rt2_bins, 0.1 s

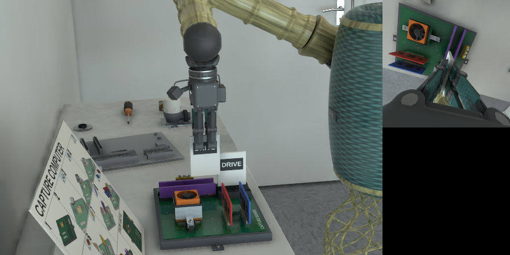R 589 224 162, 0 0 -100, 2 -100 0, 6. Camera 766 1522 626, -11 -94 -31, -99 12 -3

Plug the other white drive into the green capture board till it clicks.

0 115 131 124 128 128 126 254
